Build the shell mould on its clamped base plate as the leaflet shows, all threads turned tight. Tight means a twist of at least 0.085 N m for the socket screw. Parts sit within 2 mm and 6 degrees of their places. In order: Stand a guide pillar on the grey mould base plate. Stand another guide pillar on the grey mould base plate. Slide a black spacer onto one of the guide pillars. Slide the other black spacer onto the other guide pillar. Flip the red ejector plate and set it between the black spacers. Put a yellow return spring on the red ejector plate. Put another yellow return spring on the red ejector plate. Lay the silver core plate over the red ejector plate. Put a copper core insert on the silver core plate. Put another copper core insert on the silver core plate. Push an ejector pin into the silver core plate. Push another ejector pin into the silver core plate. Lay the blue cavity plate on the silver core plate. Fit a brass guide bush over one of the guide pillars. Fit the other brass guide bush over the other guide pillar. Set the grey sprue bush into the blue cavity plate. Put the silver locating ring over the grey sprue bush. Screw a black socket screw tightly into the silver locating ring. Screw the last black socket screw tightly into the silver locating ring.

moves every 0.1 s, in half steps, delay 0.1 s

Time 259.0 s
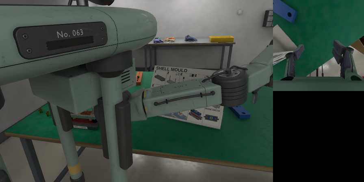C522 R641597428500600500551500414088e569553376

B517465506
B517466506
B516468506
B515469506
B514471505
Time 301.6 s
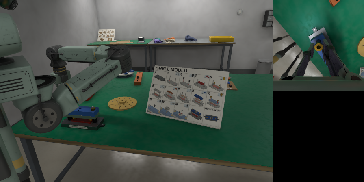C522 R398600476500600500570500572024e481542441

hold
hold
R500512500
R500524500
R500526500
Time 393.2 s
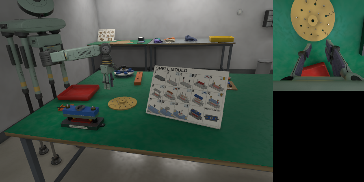C522 R451606538500600500455500411044e360554531

R559514622500454500500e569514532
R557514619501456498500e573512537
R556514621503454499500
R556514621502456501500
R557516619500460500500
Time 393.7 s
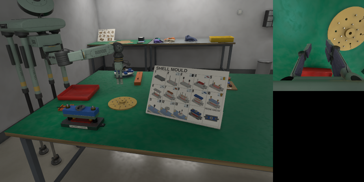C522 R467610571499600500497500400044e380557541

R556514621501462498500
R555514618501466498500
R555514618501468498500
R555514618501472498500
R552514614501478498500
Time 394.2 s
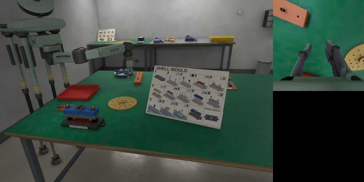C522 R482614604499600500531500405044e401559560

R549512603501484498500
R541510585500490500500
R536510573500494500500
R529508561499498497500
R523506546
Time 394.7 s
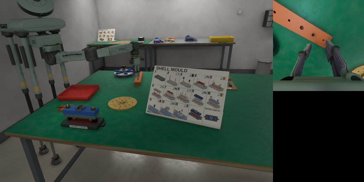C522 R494617629499600500542501409044e414561584

R516504534
R509504521
R504502509
hold
hold
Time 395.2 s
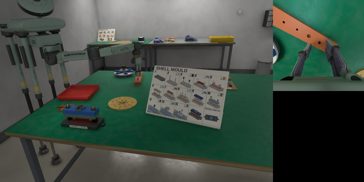C522 R497618635500600500542500409044e417562593

hold
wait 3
R503512499500500500477
R504524500
R504532502
R502530501
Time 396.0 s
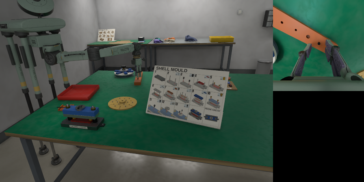C522 R497621635500600500542500409040e417563594

R500520500
hold
R500502500
R500500500500500500479
hold
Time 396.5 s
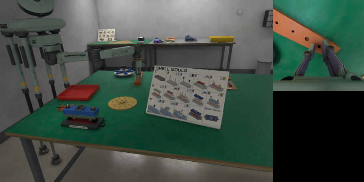C522 R498625635500600500542500409021e417565594

hold
hold
hold
hold
hold
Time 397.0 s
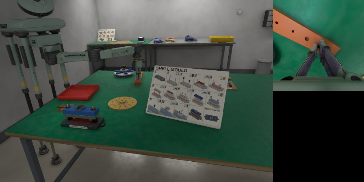C522 R498625635500600500542500409005e417565594

hold
R500488500
R500476500
R499462497
R495454493502498501500
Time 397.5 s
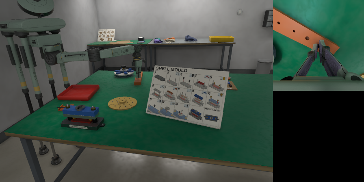C522 R498622635500600500542500409004e417564594

R486450472502494501500
R476456448500490500500
R465464425500484500500
R457474411500478500500e464492410
R449482396501472503500e453498402
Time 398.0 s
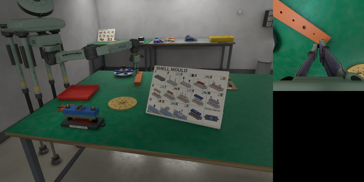C522 R493611625501600500548500412004e413558582

R444484388501470503500e444498402
R442484383499464502500
R442486380499460502500
R444488384501458503500
R442490380499456502500
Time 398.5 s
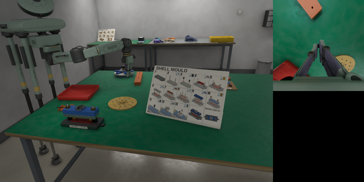C522 R477606595501600500573500431004e397557556

R441488378500454500500
R442488380500454500500
R442488383499454502500
R442488380499452502500
R442488383499452502500
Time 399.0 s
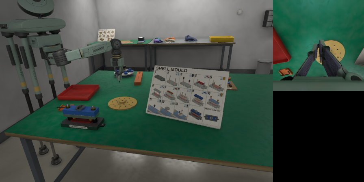C522 R461603563501600500595499468004e375556538

R442490383499454502500
R444490384500456500500e432482475
R444488384500458500500e438480480
R443486381499460502500
R442490380499462502500
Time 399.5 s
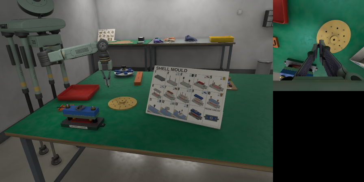C522 R445599531500600501600500510004e356554530

R444490384498466499500
R442488383498468499500
R447490392500474500500
R449490396499480502500
R457492411497488501500
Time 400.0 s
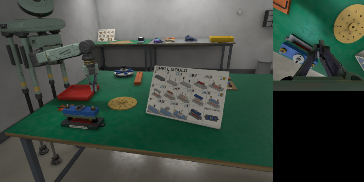C522 R430596499500600501592499539004e346554527

R462492423497492501500
R470494437
R477496449
R483496464
R488496476
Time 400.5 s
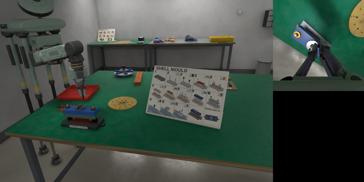C522 R420595479500600501589500545004e346553528

R495498488
hold
hold
R500500500
hold
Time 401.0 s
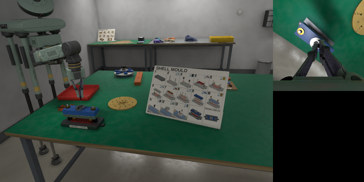C522 R418594476500600500589500545004e347552528

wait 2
R500512500
R499526502
R499534502
R499536502
R500532500
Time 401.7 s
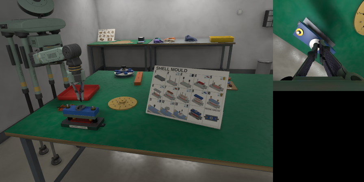C522 R418599476500600500589500545004e346555527

R500524500
R500510500
hold
hold
hold
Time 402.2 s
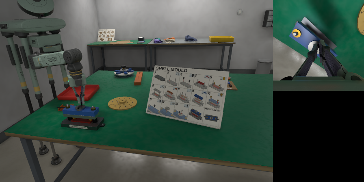C522 R418604476500600500589500545004e345557527

R500512500
R500520500
R500516500
hold
hold
R502504501500544500500
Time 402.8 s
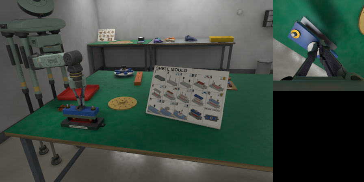C522 R418606476500600500589500545004e344558526

R501502503498592499500
R501502503500608500500
R501502503500612500500
R501502503500610500500
R503502504500610500500
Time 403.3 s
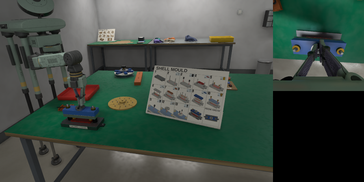C522 R418606476500600500596500472004e344558526

R504502502500612500500
R504502502500610500500
R504502502501612498500
R504502502501610498500e498506499
R504502502500608500500
